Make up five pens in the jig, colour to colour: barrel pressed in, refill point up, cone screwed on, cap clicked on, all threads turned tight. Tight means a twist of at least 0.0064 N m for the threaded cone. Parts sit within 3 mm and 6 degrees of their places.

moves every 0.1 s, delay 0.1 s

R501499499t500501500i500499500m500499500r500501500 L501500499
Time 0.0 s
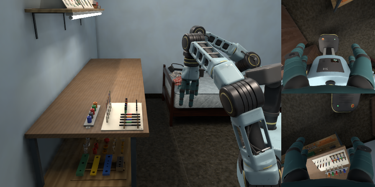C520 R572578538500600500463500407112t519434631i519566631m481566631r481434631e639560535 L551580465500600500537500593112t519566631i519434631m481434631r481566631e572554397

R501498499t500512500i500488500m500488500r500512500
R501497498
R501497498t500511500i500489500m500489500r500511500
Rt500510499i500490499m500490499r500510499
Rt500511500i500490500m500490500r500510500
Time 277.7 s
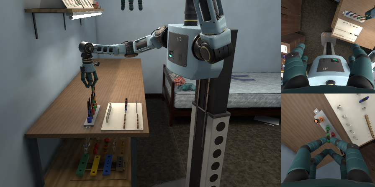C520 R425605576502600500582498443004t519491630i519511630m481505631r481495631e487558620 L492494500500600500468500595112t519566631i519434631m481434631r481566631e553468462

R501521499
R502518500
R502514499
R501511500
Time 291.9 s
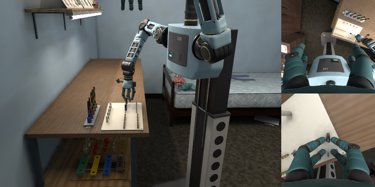C520 R482638607500600500544500590009t519488632i519513631m481512631r481487631e514525646 L492494500500600500468500595112t519566631i519434631m481434631r481566631e552468462

Rt500501499i500500499m500495500r500505500
Ri500500499r500505500
Rm500495500r500505500
Rt500503499i500495499m500498499r500502499
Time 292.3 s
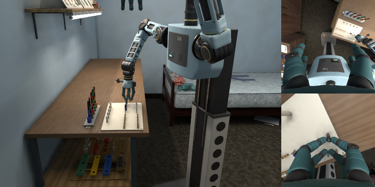C520 R482638607500600500544500590009t519489631i519514631m481508631r481492631e514525646 L492494500500600500468500595112t519566631i519434631m481434631r481566631e552468462

Rt500507498i500490497m500494497r500506497
Ri500490497m500493496r500506496
R501493499
R501482499r500506497
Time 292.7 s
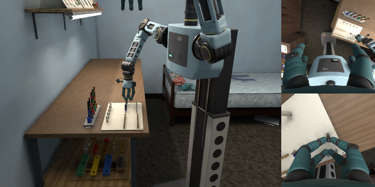C520 R482638607500600500544500590006t519490631i519513631m481506630r481494630e514525646 L492494500500600500468500595112t519566631i519434631m481434631r481566631e552468462

R500467497500506500500
R497453494500517500500
R489447483500529500500
R477448468500539500500
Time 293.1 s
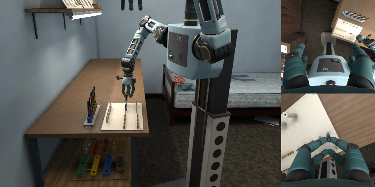C520 R481628606500600500551500586006t519490631i519513631m481506630r481494630e517516646 L492494500500600500468500595112t519566631i519434631m481434631r481566631e552468462

R464452453500545500500
R455457444500547500500
R449459439500548500500
R447460437499549500500
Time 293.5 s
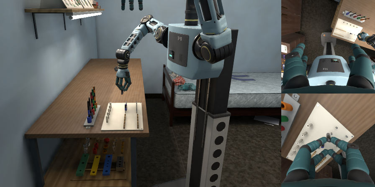C520 R471614593499600500583500555006t519490631i519513631m481506630r481494630e512528646 L492494500500600500468500595112t519566631i519434631m481434631r481566631e552468462

R446459437499550500500e450589464
R446460437499550501500e444578448
R444462437500549500500e440561435
R441467436500548500500e438538428
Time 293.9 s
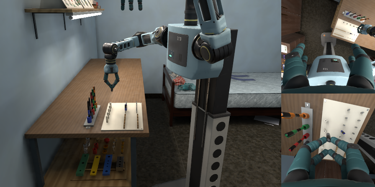C520 R454602575500600500600500507006t519490631i519513631m481506630r481494630e497553634 L492494500500600500468500595112t519566631i519434631m481434631r481566631e552468462

R438476437501547500500e441516426
R435487440501544501500e447501426
R443501450501537501500
R459515464501526502500
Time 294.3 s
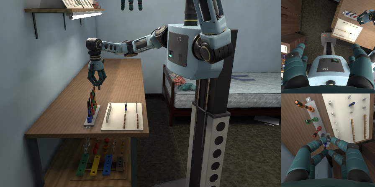C520 R435596557501600500591499460006t519490631i519513631m481506630r481494630e481556612 L492494500500600500468500595112t519566631i519434631m481434631r481566631e553468462

R477521479500515502500
R490517490
hold
hold
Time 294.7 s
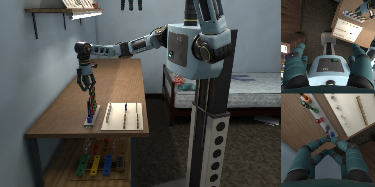C520 R426601550500600500583500444006t519490631i519513631m481506630r481494630e478558605 L492494500500600500468500595112t519566631i519434631m481434631r481566631e553468462

hold
hold
hold
hold
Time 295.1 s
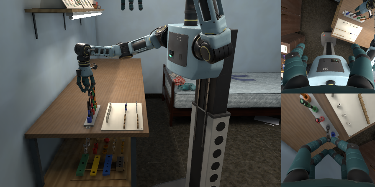C520 R426602550500600500583500444006t519490631i519513631m481506630r481494630e478558605 L492494500500600500468500595112t519566631i519434631m481434631r481566631e553468462

hold
hold
R500499500499501498500t500510496i500484493m500489494r500512494
R499501501498501496500t500515493i500476488m500481489r500520489
R499506501t500517491i500473485m500478486r500523486
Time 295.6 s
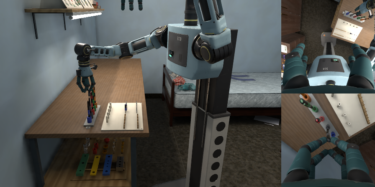C520 R426602550501600499583499444005t519491631i519512631m481505630r481494630e478558605 L492494500500600500468500595112t519566631i519434631m481434631r481566631e553468462

R500513501m500478487
R501519500
R502523500i500473485
R501521500
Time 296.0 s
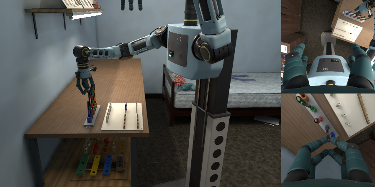C520 R426607550503600498582496443004t519492630i519512631m481505629r481495630e478559604 L492494500500600500468500595112t519566631i519434631m481434631r481566631e553468462

R501517500
R502515500
R501512499
R502510499
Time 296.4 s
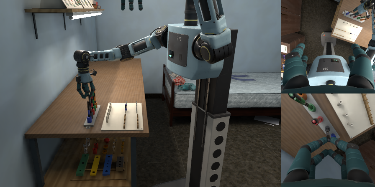C520 R426611550503600498582496443004t519492630i519512631m481505629r481495630e479561604 L492494500500600500468500595112t519566631i519434631m481434631r481566631e553468462

R502511500
R501510500
hold
hold
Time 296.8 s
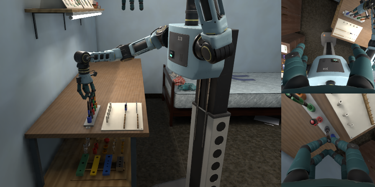C520 R426612550503600499582496443005t519492630i519513631m481505629r481495630e479561603 L493494500500600500468500595112t519566631i519434631m481434631r481566631e552468462

hold
Rt500514494
hold
R501504500t500511496i500478490m500483491r500517491
R501501500t500504498i500492497m500494497r500506497
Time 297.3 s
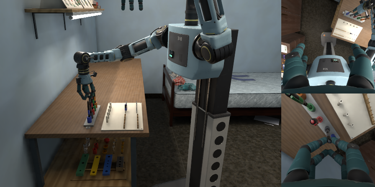C520 R426613550503600499582496443005t519492630i519513631m481505630r481495630e479561603 L492494500500600500468500595112t519566631i519434631m481434631r481566631e552468462

R501498500t500499500i500501500m500501500r500499500
R501495500t500497500i500503500m500503500r500497500
R501491500t500495500i500505500m500505500r500495500
R501481500
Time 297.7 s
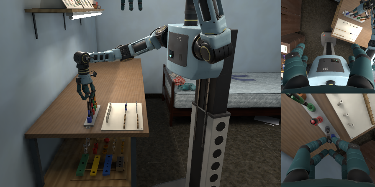C520 R426612550503600498582496443011t519489630i519516631m481508630r481492630e479561604 L492494500500600500468500595112t519566631i519434631m481434631r481566631e552468462

R504471501500498500500t500498500i500502500m500505500r500495500
R516470506500488500500t500498501i500499500m500505501r500495501
R531475512500477500500t500498501m500505501r500495501
R544488519500467501500t500498501m500504501
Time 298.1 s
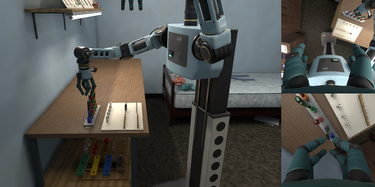C520 R429604551503600499587497451016t519485631i519517631m481514630r481486631e479558608 L492494500500600500468500595112t519566631i519434631m481434631r481566631e553468462

R553500524500460501500
R558509527501456500500t500499500
R560514529501454500500t500499500r500499500
R560515530501454500500m500501500
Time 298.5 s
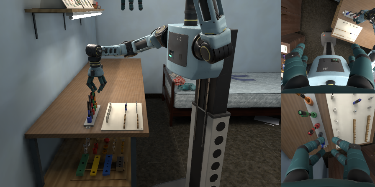C520 R444605559501600500600499491017t519484631i519517631m481516631r481484631e487557622 L492494500500600500468500595112t519566631i519434631m481434631r481566631e553468462

R560516530500454500500
R559517530500455500500
R558519530500455499500
R556524529500456499500
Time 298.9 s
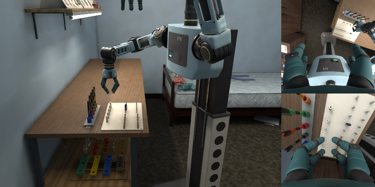C520 R462610569500600501593500538017t519484631i519517631m481516631r481484631e498550635 L492494500500600500468500595112t519566631i519434631m481434631r481566631e552468462

R552528527500456499500
R547535525500458500500
R542541522500460500500
R534547517499464500500
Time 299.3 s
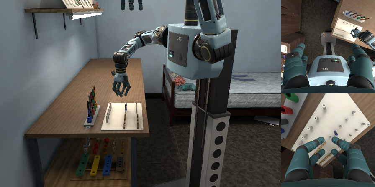C520 R476620577500600501567500574017t519484631i519517631m481517631r481484631e506542642 L492494500500600500468500595112t519566631i519434631m481434631r481566631e552468462

R526549512499470500500
R517541506499479500500
R509531503
R504519501500495500500
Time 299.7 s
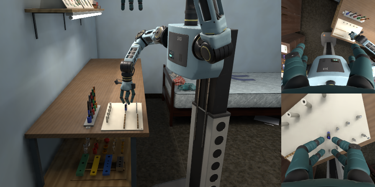C520 R482634580500600500545500589017t519484631i519517631m481517631r481484631e508544643 L492494500500600500468500595112t519566631i519434631m481434631r481566631e552468462

R502513500
R501507499
R501505499
hold
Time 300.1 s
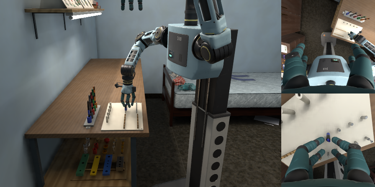C520 R482637580500600500543500590017t519484631i519517631m481517631r481484631e507546642 L492494500500600500468500595112t519566631i519434631m481434631r481566631e552468462

hold
hold
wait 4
Rt500505500i500494500m500495500r500505500
R501499500
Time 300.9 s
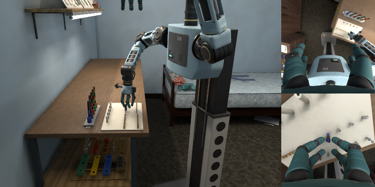C520 R482638580500600500544500590015t519484631i519516631m481516631r481484631e507546642 L492494500500600500468500595112t519566631i519434631m481434631r481566631e552468462

Rt500505500i500494500
Rt500505500i500494500m500495500r500505500
Rt500500499i500499499m500495500r500505500
Rt500500499
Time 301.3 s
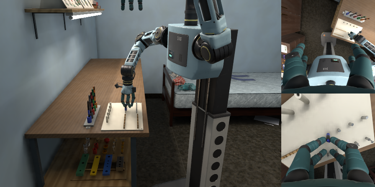C520 R482638580500600500544500590008t519488632i519512632m481510631r481490631e508546642 L492494500500600500468500595112t519566631i519434631m481434631r481566631e552468462

Rm500495500r500505500
Ri500497499m500499500r500501500
Rt500504499i500492498m500495498r500504498
Rt500506498i500490496m500493496r500507496
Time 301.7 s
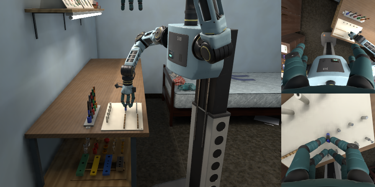C520 R482638580500600500544500590008t519487631i519512631m481507631r481493631e508546642 L492494500500600500468500595112t519566631i519434631m481434631r481566631e552468462

R502493500i500491497
R502482499
R500467497500506500500
R497454494500517500500
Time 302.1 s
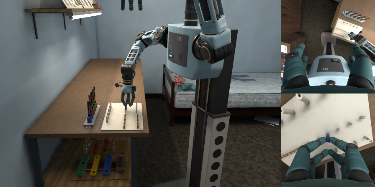C520 R483634580500600500544500590006t519488631i519511631m481506630r481494630e508544643 L492494500500600500468500595112t519566631i519434631m481434631r481566631e552468462

R488448487500529500500
R477449476500538500500
R465452465500544500500
R456456458500547500500
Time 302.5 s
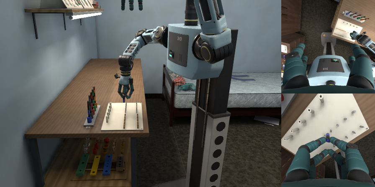C520 R477619575500600500571500570006t519488631i519511631m481506630r481494630e506543642 L492494500500600500468500595112t519566631i519434631m481434631r481566631e552468462

R451459454500548500500
R448460453500548500500e456535455
R448461452500548500500
R448461453500547500500
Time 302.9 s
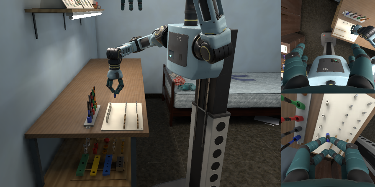C520 R461607561500600500596500526006t519488631i519511631m481506630r481494630e493554630 L492494500500600500468500595112t519566631i519434631m481434631r481566631e552468462

R446463454500547501500
R443467455500547501500e459500441
R438476455500547501500e462493439
R433487456500546501500
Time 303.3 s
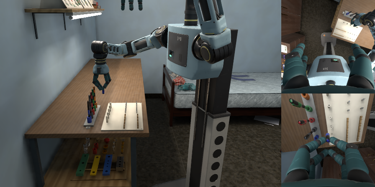C520 R444597547501600500597499477006t519488631i519511631m481506630r481494630e481557612 L492494500500600500468500595112t519566631i519434631m481434631r481566631e553468462

R440501463500539502500
R456516474500527502500
R475522485500516502500
hold
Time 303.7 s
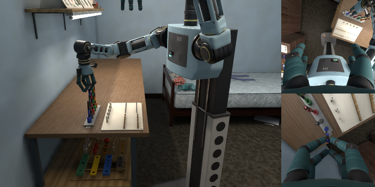C520 R428599537501600500584499445006t519488631i519511631m481506630r481494630e475556597 L492494499500600500468500595112t519566631i519434631m481434631r481566631e553468462

R497510499
hold
hold
hold
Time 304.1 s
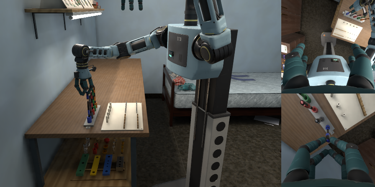C520 R427601537500600500582500443006t519488631i519511631m481506630r481494630e475556596 L492494500500600500468500595112t519566631i519434631m481434631r481566631e553468462

hold
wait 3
R501500499t500510496i500486493m500488494r500512494
R501501499500500499500t500515493i500477488m500480489r500520489
R501506499t500517492i500474486m500477487r500522487
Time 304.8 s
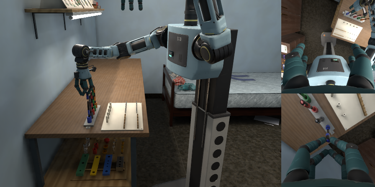C520 R427601537500600500582500443005t519489630i519510631m481506630r481494630e475557596 L492494500500600500468500595112t519566631i519434631m481434631r481566631e553468462

R501512499
R501519499m500478487r500522487
R501523500
R501521500
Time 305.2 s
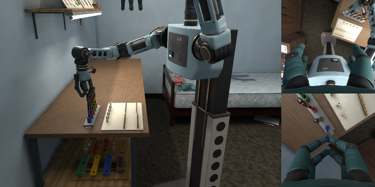C520 R427605536501600500582499443004t519489630i519510631m481505630r481495630e475558595 L492494500500600500468500595112t519566631i519434631m481434631r481566631e553468462

R501518500
R502515500
R501514500
R501510500
